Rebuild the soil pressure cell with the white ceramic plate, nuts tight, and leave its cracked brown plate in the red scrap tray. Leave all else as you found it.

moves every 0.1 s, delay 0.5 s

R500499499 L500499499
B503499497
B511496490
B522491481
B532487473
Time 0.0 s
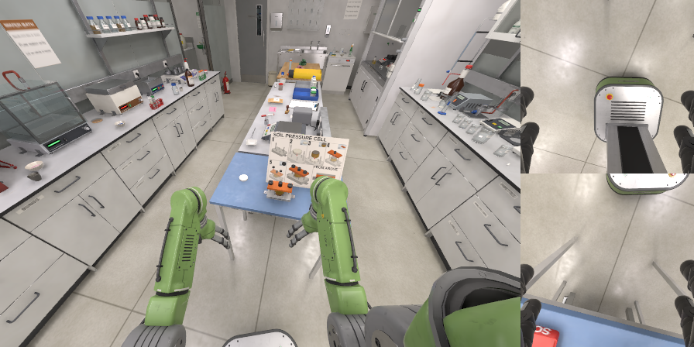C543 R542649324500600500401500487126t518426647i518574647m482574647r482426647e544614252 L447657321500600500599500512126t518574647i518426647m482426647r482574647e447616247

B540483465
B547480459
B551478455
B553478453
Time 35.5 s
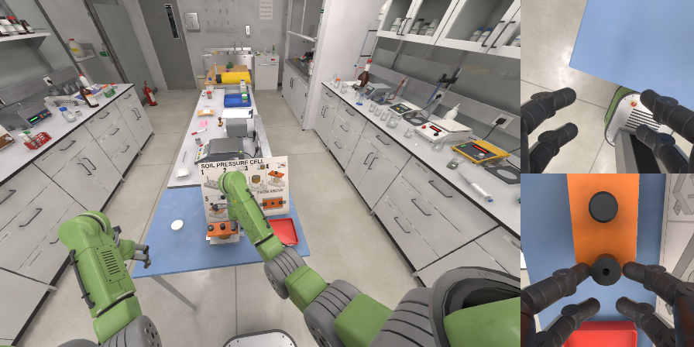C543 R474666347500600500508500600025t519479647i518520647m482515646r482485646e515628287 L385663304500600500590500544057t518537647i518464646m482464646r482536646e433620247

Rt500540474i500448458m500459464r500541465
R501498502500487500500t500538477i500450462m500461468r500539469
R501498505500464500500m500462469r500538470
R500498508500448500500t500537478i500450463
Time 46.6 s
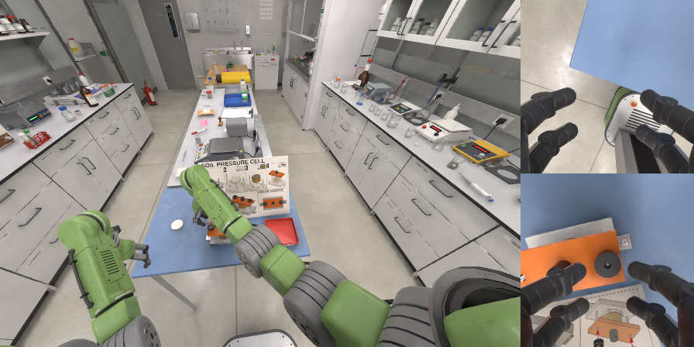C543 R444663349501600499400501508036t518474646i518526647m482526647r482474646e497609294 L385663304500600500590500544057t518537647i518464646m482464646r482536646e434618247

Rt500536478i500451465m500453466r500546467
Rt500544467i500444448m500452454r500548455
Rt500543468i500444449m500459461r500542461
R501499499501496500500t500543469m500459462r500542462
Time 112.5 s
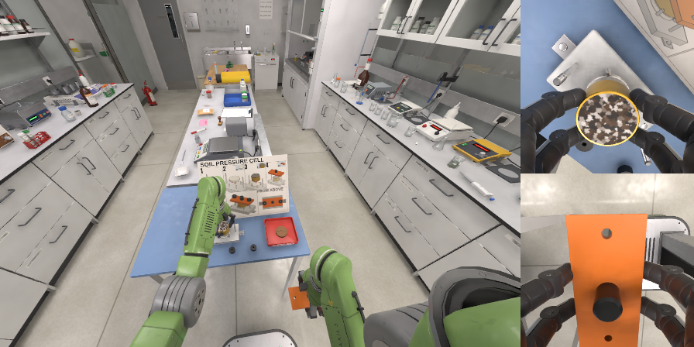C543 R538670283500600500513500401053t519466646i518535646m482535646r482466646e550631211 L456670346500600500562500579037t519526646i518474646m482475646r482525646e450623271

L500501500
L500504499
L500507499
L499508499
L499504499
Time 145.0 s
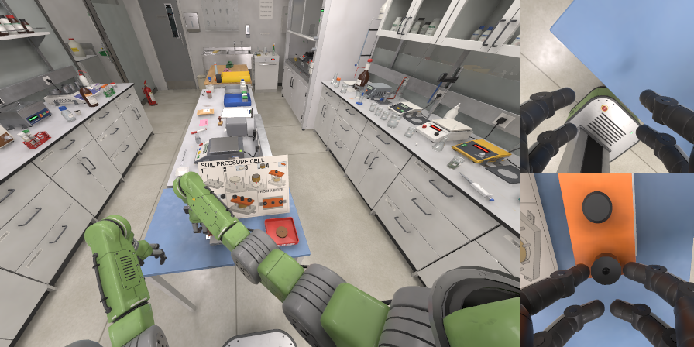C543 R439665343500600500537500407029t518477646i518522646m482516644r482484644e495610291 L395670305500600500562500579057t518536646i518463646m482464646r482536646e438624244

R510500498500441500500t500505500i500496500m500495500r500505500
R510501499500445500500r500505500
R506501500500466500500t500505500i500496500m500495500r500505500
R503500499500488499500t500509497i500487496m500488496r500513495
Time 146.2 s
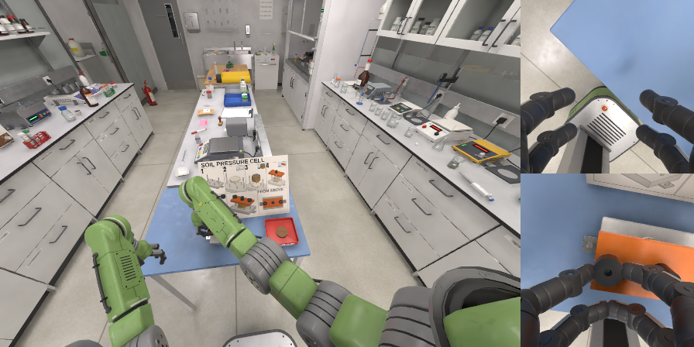C543 R445666340500600500595500532019t519484645i518519645m482505641r482496640e500611287 L395670306500600500562500579057t518536646i518463646m482464646r482536646e438624244

R494498504501558500500t499536477i500449464m500463471
R495499506500559501500
R497498507500559501500t500536478i500450465m500464472r500535473
R498498507501559500500
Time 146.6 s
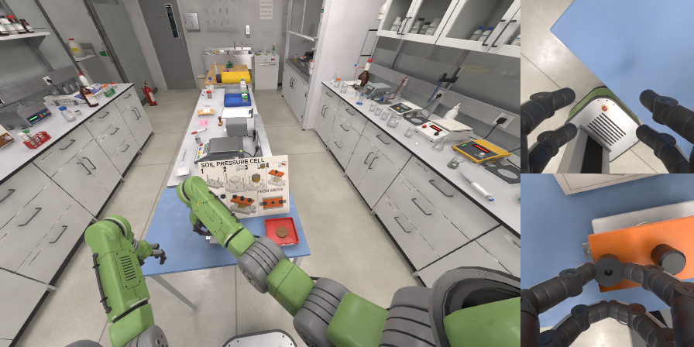C543 R442666340500600500597500475019t519484645i518519645m482505641r482496641e498611288 L395670306500600500562500579057t518536646i518463646m482464646r482536646e438624244

R500499507501558500500
R502498507501558500500t500535479i500451466m500464473r500534474
R505498507500558500500
R506499506500559500500m500465473
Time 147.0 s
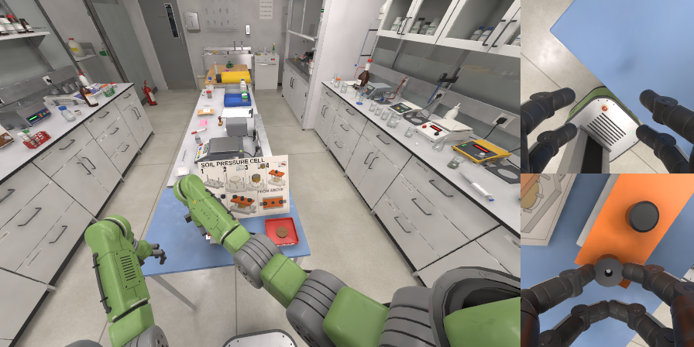C543 R439666343500600500533500405019t518484645i518519645m482505641r482496641e496610290 L395670305500600500562500579057t518536646i518463646m482464646r482536646e438624244

R508498505500559500500r500533475
R509498503501558500500t500534479i501452467m500465474
R509499501501558500500i501452467m500466474
R509499500500555500500t500527486i501461478m500473482r500526483
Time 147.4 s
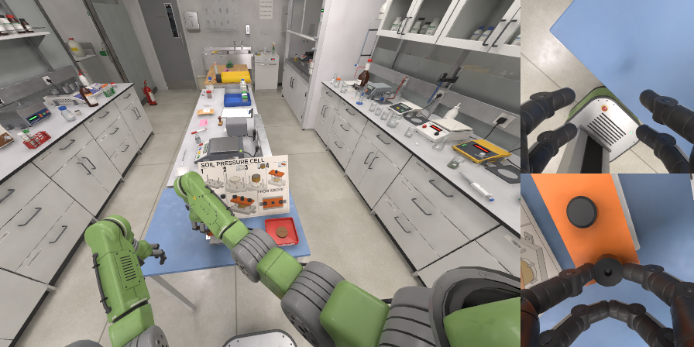C543 R440666347500600500449500414019t519484645i518519645m482505642r482496641e495609292 L395670305500600500562500579057t518536646i518463646m482464646r482536646e439624244

R507498498500536500500t500510496i500485495m500490495r500510495
R503498498500512500500t500499500i500500501m500500501r500500501
R497498498500480500500t500499500i500501500m500501500r500499500
R493498497500454500500t500499499i500501499m500501499r500499499
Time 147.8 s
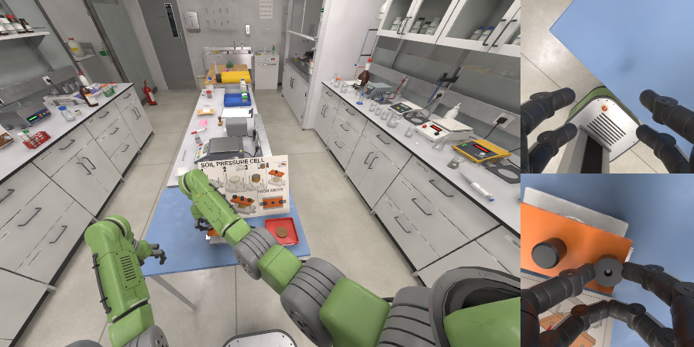C543 R443666349500600500403500474019t519484645i518519645m482505642r482496641e496611293 L395670305500600500562500579057t518536646i518463646m482464646r482536646e438624244

R492497496500443500500t500499499i500502499m500501499r500499499
R493498494500441500500t500498500i500504500m500502500r500497500
R494499493500441500500i500502500m500502500r500498500
R496500492500441500500t500499500i500499500
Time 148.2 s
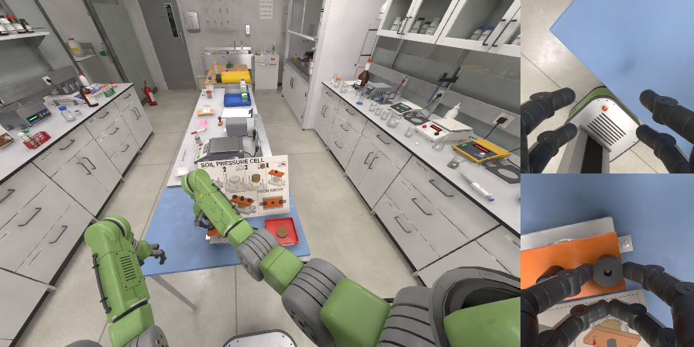C543 R443666349500600500400500493024t519481646i518521647m482508643r482494642e497611293 L395670305500600500562500579057t518536646i518463646m482464646r482536646e438624244

R498499491500441500500
R501499490500442500500m500507502r500493502
R503499489500441500500i500500501m500510503r500489504
R504499490500441500500t500500501i500501501m500510503r500489504
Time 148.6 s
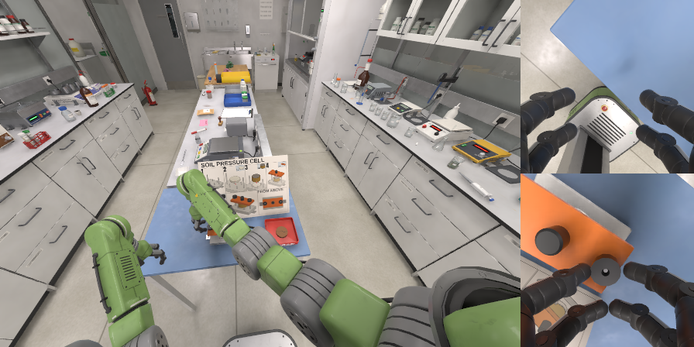C543 R440665347500600500441500419029t519478646i518523646m482509642r482492642e495609293 L395670305500600500562500579057t518536646i518463646m482464646r482536646e438624244

R506499491500441500500t500499501m500507503r500492503
R507499493500441500500r500495501
R508500494500441500500m500502501r500497501
R510500496500441500500t500503500i500497500m500497500r500502501
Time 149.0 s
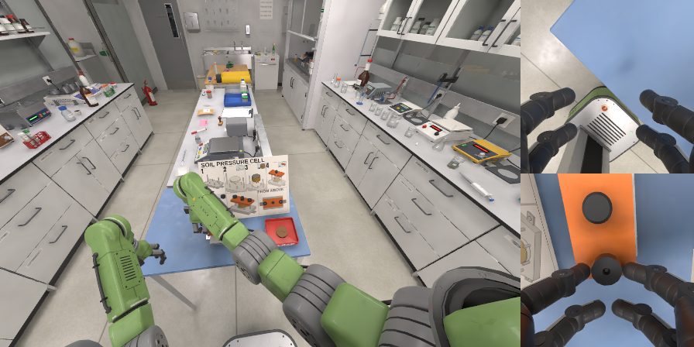C543 R439665343500600500526500403028t519478646i518522646m482515644r482486643e495610290 L395670305500600500562500579057t518536646i518463646m482464646r482536646e438624244

R510500498500442500500t500505500i500495500m500495500r500504500
R510501499500446499500t500505500i500495500m500495500r500505500
R506501499500465499500t500505500i500499500m500495500r500505500
R503500499t500510496i500486495m500487495r500513495
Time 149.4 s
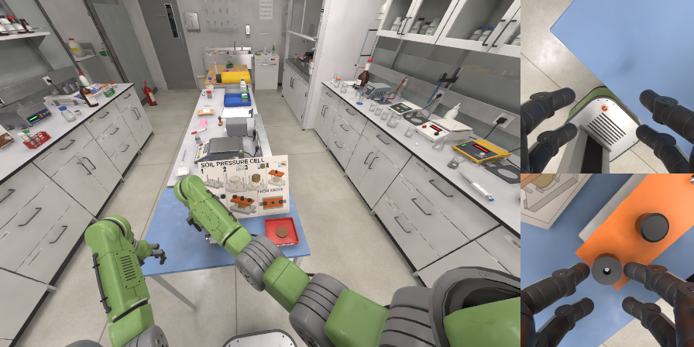C543 R442665340500600500595500469029t519477647i518523647m482522647r482478646e498611288 L395670306500600500562500579057t518536646i518463646m482464646r482536646e438624244

Rt500528485i500461478m500464478r500537478
Rt500540473i500446457m500452459r500548459
Rt500537476i500449461m500463470r500537470
Rt500536477i500449463m500464473r500535473
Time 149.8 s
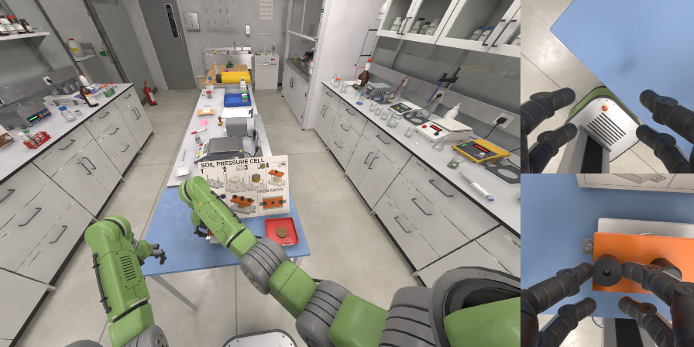C543 R445666340500600500595500530023t519481647i518520647m482517647r482483647e500611287 L395670306500600500562500579057t518536646i518463646m482464646r482536646e438624244

Rt499535478i500450465m500465474r500534475
Rm500466474
Rt499535479i500451466m500466475r500534475
R502499499t500534480i500452468m500467476r500533476
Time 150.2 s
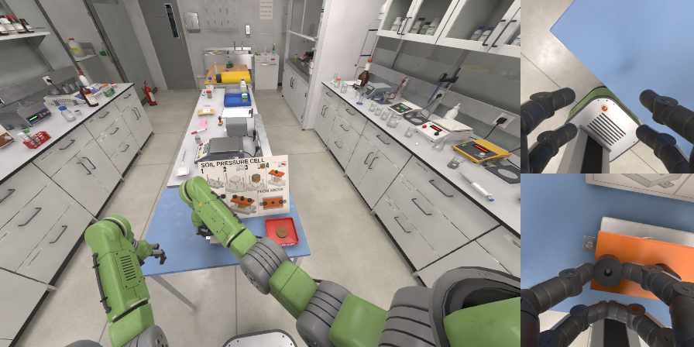C543 R445666340500600500595500532019t519484646i518519646m482504641r482495641e500611287 L395670306500600500562500579057t518536646i518463646m482464646r482536646e439624244

Rm500468476
Rt501533481i500453469m500468477r500532477
R500499499500513501500t501532481i500454470m500469478r500531478
R496499499500536501500t500532482i500454471r500531479
R493499500500552500500
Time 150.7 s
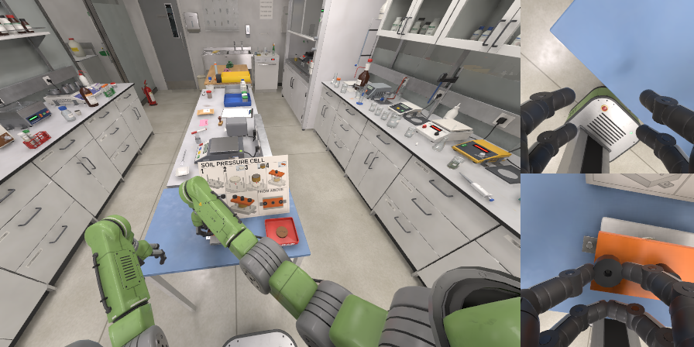C543 R445666340500600500595500532019t518484646i518519646m482504641r482495641e500611287 L395670305500600500562500579057t518536646i518463646m482464646r482536646e439624244

R493499502500558500500
R494499503501559500500
R495499505501559500500t501531482i500455471m500470479r500530479
R497499506500559501500t501531483i500456472m500471480r500530480
R498499507500559501500
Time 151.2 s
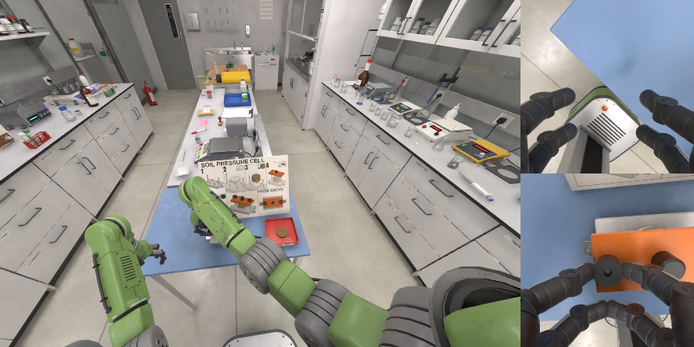C543 R443666340500600500599500487019t518484646i518519646m482504641r482495641e499611288 L395670306500600500562500579057t518536646i518463646m482464646r482536646e438624244

R500499508501559500500
R503499508501558500500r500529480
R505499507500558500500i500456473
R506499507500558500500t500530483
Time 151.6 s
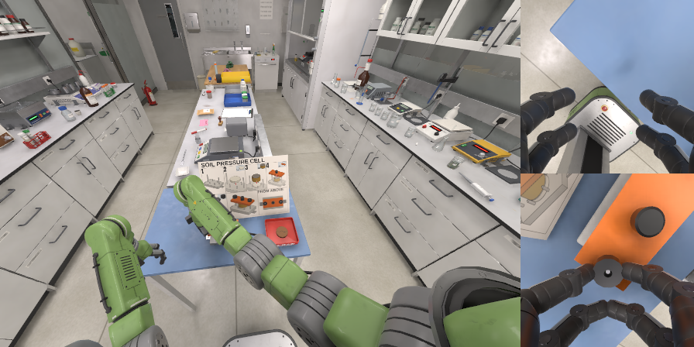C543 R440666342500600500553500415019t519483646i518519646m482504641r482495642e496611290 L395670306500600500562500579057t518536646i518463646m482464646r482536646e439624244

R508499506500559500500
R510499504501559500500
R510499502501558500500
R511499500500558500500
